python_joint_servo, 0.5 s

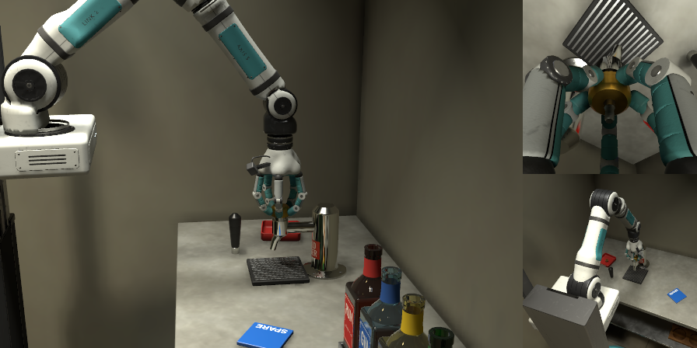R joints 4 40 104 0 36 -77, 587 -34 164, 0 0 -100, 28 96 0, 35, tips 0 -24 146, 22 -7 145, 15 21 146, -16 22 146, -25 -8 145. Torso joints 786. Camera 264 -1392 623, 19 95 -26, 98 -20 0
arm.servo_j([0.065, 0.695, 1.814, -0.001, 0.628, -1.349])
arm.gripper.move(0.035)
arm.move_thumb(0.000, -0.024, 0.146)
arm.move_index(0.022, -0.007, 0.145)
arm.move_middle(0.015, 0.021, 0.146)
arm.move_ring(-0.016, 0.022, 0.146)
arm.move_little(-0.025, -0.008, 0.145)
torso.move(0.786)

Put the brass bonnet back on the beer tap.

arm.servo_j([0.063, 0.701, 1.810, 0.005, 0.627, -0.297])
arm.gripper.move(0.021)
arm.move_thumb(0.000, 0.001, 0.131)
arm.move_index(-0.010, 0.003, 0.122)
arm.move_middle(-0.007, -0.007, 0.122)
arm.move_ring(0.005, -0.007, 0.123)
arm.move_little(0.008, 0.001, 0.123)
